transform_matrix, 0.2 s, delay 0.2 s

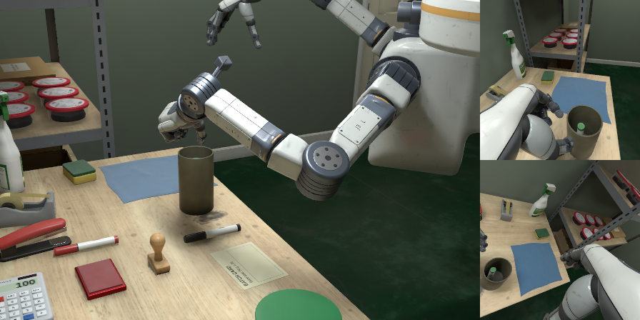R 438 63 399, 0 0 -100, 100 0 0, 96, tips 15 -12 123, 21 106 124, 4 106 125, -13 107 122, -28 104 102. L 473 243 218, -5 -57 -82, -97 21 -8, 20, tips 15 -22 124, 16 -71 125, 6 -43 74, -10 -41 66, -21 -39 59. Camera 12 1280 624, 29 -88 -38, -95 -32 2
right matrix: 0.001 1.000 0.000 0.438 1.000 -0.001 0.000 0.063 0.000 0.000 -1.000 0.399; gripper: 0.096; thumb: 0.015 -0.012 0.123; index: 0.021 0.106 0.124; middle: 0.004 0.106 0.125; ring: -0.013 0.107 0.122; little: -0.028 0.104 0.102
left matrix: -0.216 -0.975 -0.055 0.473 -0.797 0.208 -0.566 0.243 0.564 -0.079 -0.822 0.218; gripper: 0.020; thumb: 0.015 -0.022 0.124; index: 0.016 -0.071 0.125; middle: 0.006 -0.043 0.074; ring: -0.010 -0.041 0.066; little: -0.021 -0.039 0.059

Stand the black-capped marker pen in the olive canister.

right matrix: 0.000 1.000 0.000 0.438 1.000 0.000 0.000 0.063 0.000 0.000 -1.000 0.399
left matrix: -0.430 -0.894 -0.128 0.463 -0.799 0.443 -0.406 0.278 0.419 -0.072 -0.905 0.195; little: -0.021 -0.040 0.059
